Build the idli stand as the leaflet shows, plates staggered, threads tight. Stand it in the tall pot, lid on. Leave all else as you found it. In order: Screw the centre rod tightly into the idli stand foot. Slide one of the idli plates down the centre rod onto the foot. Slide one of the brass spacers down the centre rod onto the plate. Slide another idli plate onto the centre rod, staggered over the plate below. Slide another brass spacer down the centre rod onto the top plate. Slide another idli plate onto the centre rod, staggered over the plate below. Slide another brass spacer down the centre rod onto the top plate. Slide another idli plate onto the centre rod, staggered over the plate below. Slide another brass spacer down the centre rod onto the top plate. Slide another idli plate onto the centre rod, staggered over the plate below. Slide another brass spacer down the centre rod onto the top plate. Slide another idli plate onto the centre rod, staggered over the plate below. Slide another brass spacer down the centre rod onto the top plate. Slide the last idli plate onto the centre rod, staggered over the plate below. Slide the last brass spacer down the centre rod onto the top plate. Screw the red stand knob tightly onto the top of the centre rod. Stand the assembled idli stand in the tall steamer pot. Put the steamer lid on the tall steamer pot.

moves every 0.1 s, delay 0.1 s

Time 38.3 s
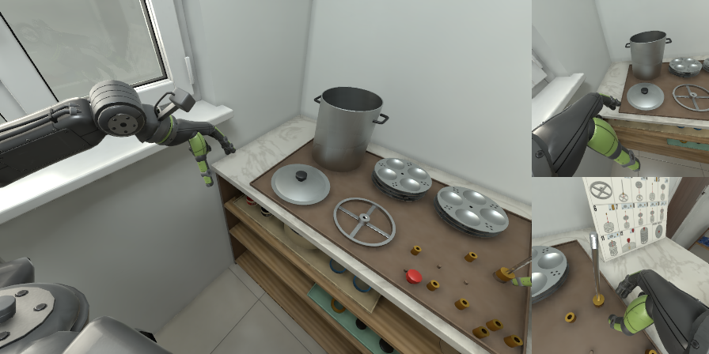C543 R645626299499591542598509483040t515520624i523575625m506575625r490540566l479539559e629575207 L472583349541591490477500403096t515512623i523394624m506394625r490460566l479461560e381556292

R500504503
hold
hold
hold
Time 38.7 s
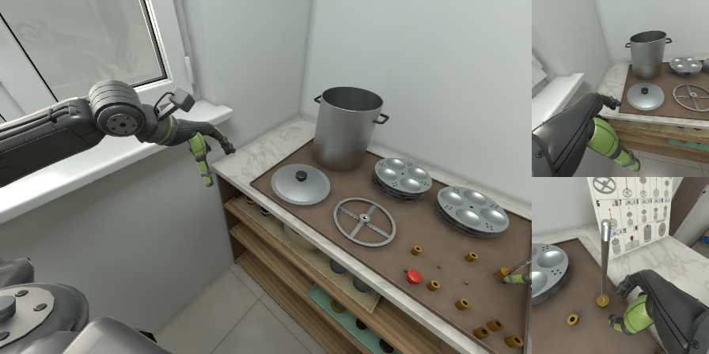C543 R645629301499591542598509482040t515520624i523575625m506575625r490540566l479539559e628576209 L472583349541591490477500403096t515512623i523394624m506394625r490460566l479461560e381556292

hold
hold
R500498500
R499497499
hold
